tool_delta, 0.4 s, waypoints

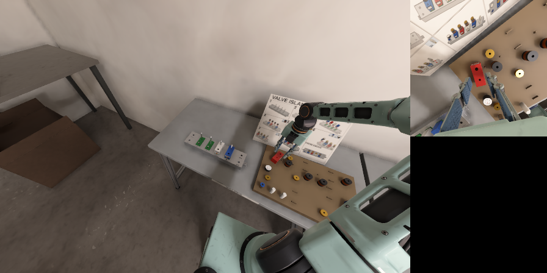R 413 619 411, 0 100 0, 65 0 -76, 41. Base. Head 24 50. Camera 693, 0 77 64, 100 0 0

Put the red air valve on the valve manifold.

R500500543 B500500500
